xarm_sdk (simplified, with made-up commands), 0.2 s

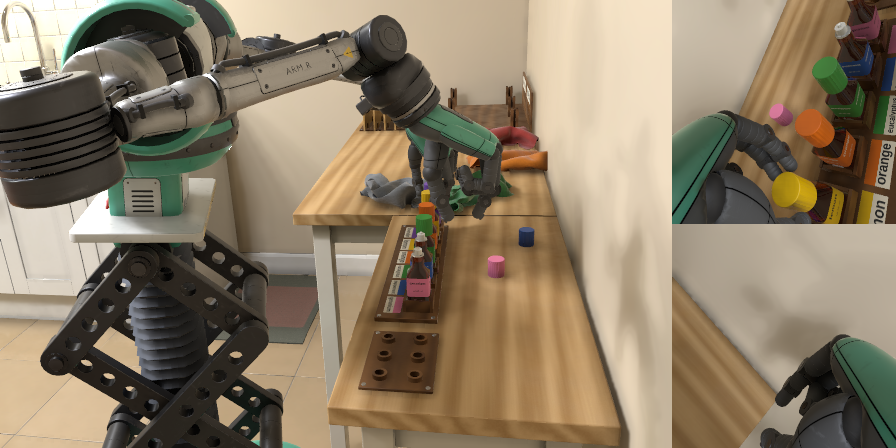R 404 -329 253, 0 1 -100, 100 0 0, 11, tips 15 29 124, 15 65 126, 6 44 74, -10 40 66, -21 39 60. L 470 144 116, -1 1 -100, -44 90 1, 35, tips 16 -22 125, 24 -71 125, 6 -72 125, -10 -41 66, -21 -39 59. Camera 199 -1050 524, 7 93 -35, 99 -10 -7
right.set_servo_cartesian([403.7, -329.5, 253.5, 180.0, -0.4, 89.8])
right.set_gripper_position(95)
right.move_thumb(15.3, 28.8, 124.3)
right.move_index(15.3, 65.5, 125.7)
right.move_middle(6.2, 43.6, 74.0)
right.move_ring(-10.1, 40.2, 65.9)
right.move_little(-21.2, 38.8, 59.6)
left.set_servo_cartesian([470.2, 144.0, 116.3, 179.2, -0.4, -154.2])
left.set_gripper_position(307)
left.move_thumb(15.6, -22.0, 124.6)
left.move_index(23.9, -71.5, 125.3)
left.move_middle(6.0, -71.9, 125.4)
left.move_ring(-10.3, -40.7, 65.9)
left.move_little(-21.1, -39.2, 59.5)

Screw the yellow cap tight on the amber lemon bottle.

right.set_servo_cartesian([403.9, -329.6, 253.1, 180.0, -0.4, 89.8])
right.set_gripper_position(90)
right.move_thumb(15.2, 28.9, 124.3)
right.move_index(14.7, 65.2, 124.9)
right.move_middle(6.1, 43.7, 74.1)
right.move_ring(-10.1, 40.2, 66.1)
right.move_little(-20.8, 38.8, 59.6)
left.set_servo_cartesian([470.0, 142.3, 116.1, 179.6, -0.2, -130.8])
left.move_thumb(15.5, -22.2, 124.6)
left.move_index(23.4, -71.5, 125.3)
left.move_middle(6.8, -71.6, 125.4)
left.move_ring(-10.3, -40.6, 65.3)
left.move_little(-21.2, -39.2, 59.1)
